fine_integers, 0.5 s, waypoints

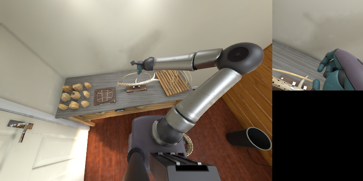R 534 140 281, 3 25 -97, 100 8 5, 9, tips 17 30 106, 18 64 108, 6 44 74, -10 41 65, -22 40 58. Base. Head 0 60. Camera 9 154 864, 50 0 -87, 0 -100 0
53442,14040,28150,-20147,-21897,-3033,877,1725,3010,10620,1764,6405,10803,642,4369,7364,-999,4079,6458,-2179,4039,5836,0,0,0,13,10478

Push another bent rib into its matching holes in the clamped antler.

57413,-1644,29379,-26250,-14588,-3620,901,1721,2971,10674,1827,6425,10807,640,4384,7343,-1021,3978,6579,-2177,3937,5920,-11,-4,0,10,10473
